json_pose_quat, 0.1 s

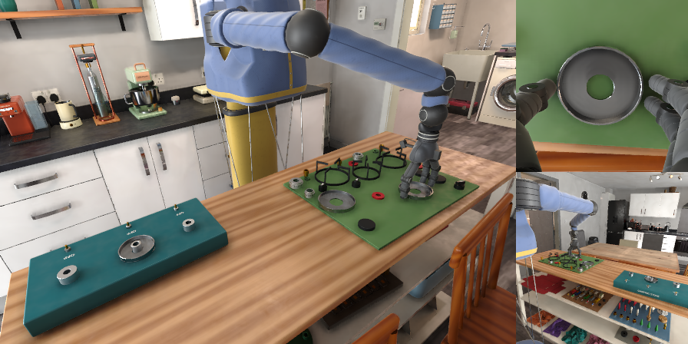R 844 78 31, 0 0 -100, 1 100 0, 116, tips 0 -70 177, 15 68 178, -15 69 178. Base. Camera 1282 -838 584, -76 46 -47, 55 83 -7
{"arm": {"position": [0.844, 0.078, 0.031], "rotation": [0.002, -0.005, -1.000, 0.001], "gripper": 0.116, "thumb": [0.000, -0.070, 0.177], "index": [0.015, 0.068, 0.178], "middle": [-0.015, 0.069, 0.178]}, "base": [0.000, 0.000, 0.000]}

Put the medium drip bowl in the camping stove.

{"arm": {"rotation": [0.002, -0.005, -1.000, 0.003], "gripper": 0.109, "thumb": [0.000, -0.063, 0.177], "index": [0.015, 0.063, 0.178], "middle": [-0.015, 0.064, 0.178]}}
